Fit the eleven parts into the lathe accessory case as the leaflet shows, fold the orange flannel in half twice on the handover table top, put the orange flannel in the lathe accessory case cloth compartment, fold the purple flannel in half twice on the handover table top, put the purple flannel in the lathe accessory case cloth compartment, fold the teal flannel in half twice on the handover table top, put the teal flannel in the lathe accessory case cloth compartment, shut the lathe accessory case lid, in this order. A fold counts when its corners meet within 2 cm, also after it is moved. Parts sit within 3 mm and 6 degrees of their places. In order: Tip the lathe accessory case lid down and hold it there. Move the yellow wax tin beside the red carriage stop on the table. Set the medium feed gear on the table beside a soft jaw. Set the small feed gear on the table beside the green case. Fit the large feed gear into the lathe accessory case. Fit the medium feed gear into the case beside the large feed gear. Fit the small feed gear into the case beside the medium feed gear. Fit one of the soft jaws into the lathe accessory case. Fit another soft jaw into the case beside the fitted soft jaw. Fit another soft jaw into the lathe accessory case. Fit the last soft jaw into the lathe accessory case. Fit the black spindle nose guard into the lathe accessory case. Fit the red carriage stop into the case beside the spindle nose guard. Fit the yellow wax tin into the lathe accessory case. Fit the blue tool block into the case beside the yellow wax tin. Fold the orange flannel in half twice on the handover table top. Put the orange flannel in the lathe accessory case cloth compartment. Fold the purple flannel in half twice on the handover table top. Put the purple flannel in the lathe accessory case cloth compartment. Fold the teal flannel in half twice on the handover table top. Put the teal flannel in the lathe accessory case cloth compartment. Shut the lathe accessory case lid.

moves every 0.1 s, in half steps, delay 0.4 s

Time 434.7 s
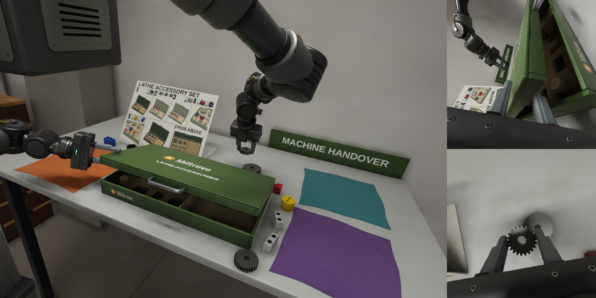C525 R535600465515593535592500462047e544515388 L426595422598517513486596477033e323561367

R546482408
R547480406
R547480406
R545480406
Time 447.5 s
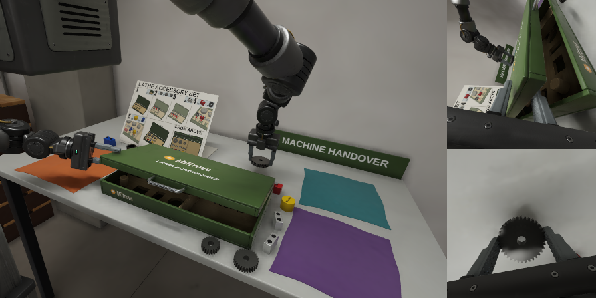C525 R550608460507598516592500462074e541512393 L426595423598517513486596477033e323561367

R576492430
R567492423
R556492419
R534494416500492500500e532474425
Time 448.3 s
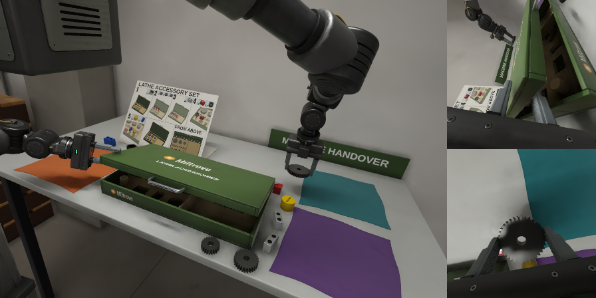C525 R579601432507598516592500462074e558505368 L426595423598518513486596477033e323561367

R471498395500482500500e516456415
R471498395500480500500e512450423
R474496399500482502500
R483496434500488502500
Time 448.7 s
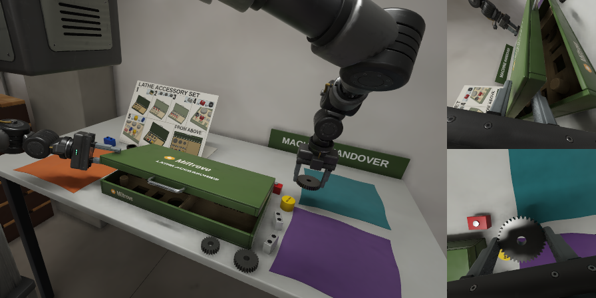C525 R580601413505598517596500472074e564498351 L426595423598517513486596477033e323561367

hold
hold
hold
hold
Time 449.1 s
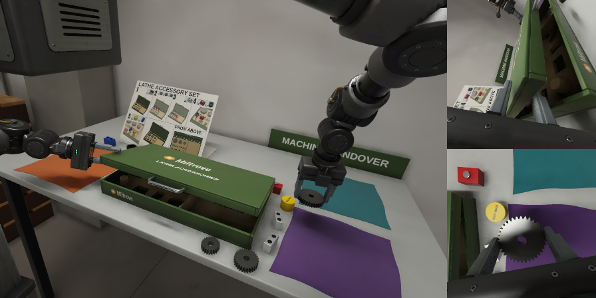C525 R574601392503598518599500485074e567489335 L426595423598517513486596477033e323561367

hold
L501490502496498499500
L501482506492498498500
L504472509488498497500
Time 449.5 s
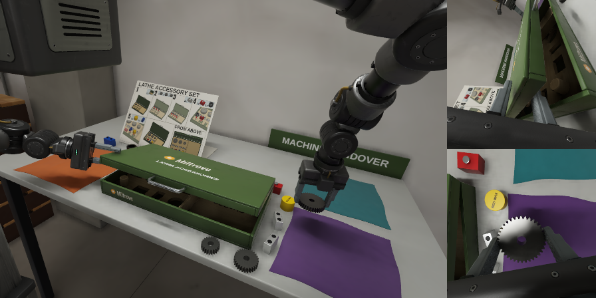C525 R573601389502598517599500487074e567487333 L426595422598517513486596477033e323561366

L504470511486498499500
L505466512484498498500
L507464514484498498500e512502503
L508462518482496498500
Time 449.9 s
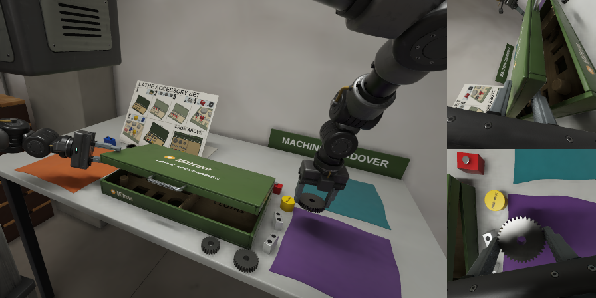C525 R573601389502598517599500487074e567487333 L426593423598517513486596475033e323561366

L509460521480496497500
L511458523479496495500
L512456527479496495500
L513456530478494497500
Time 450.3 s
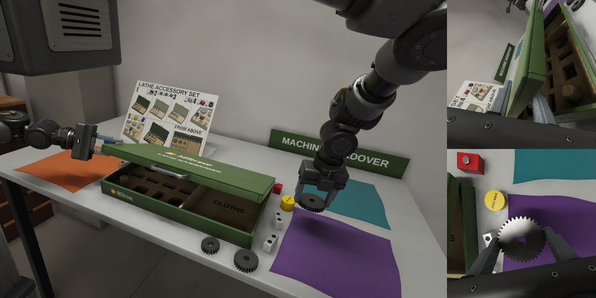C525 R573601389502598517599500487074e567487333 L427587425598518512488593465033e324561367

L515456534476494496500
L516456537474496496500
L517458541474496496500
L519458543474494496500
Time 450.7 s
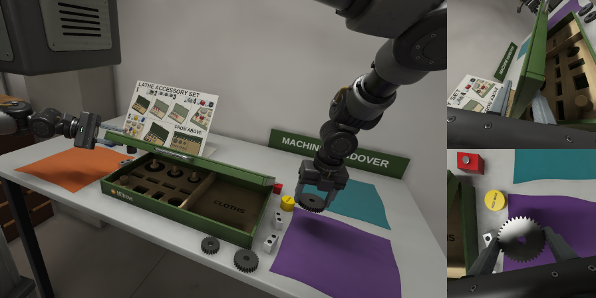C525 R573601389502598517599500487074e567487333 L429579429598517512491587451033e326562370

L518460545472494496500
L518464547472494496500
L519468550472494496500
L521472550470494495500
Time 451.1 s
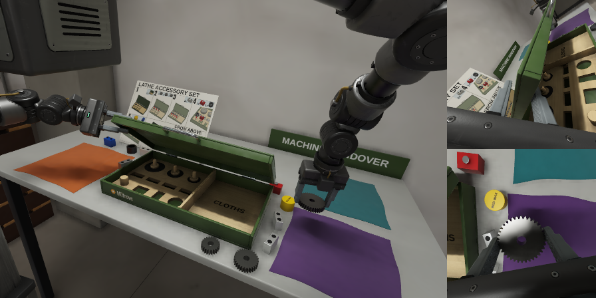C525 R573601388502598517599500487074e567487333 L431571436598518512494577436033e330562377

L523472553470494495500
L520476554470494497500e536494548
L520480554470494497500
L520484554468494495500
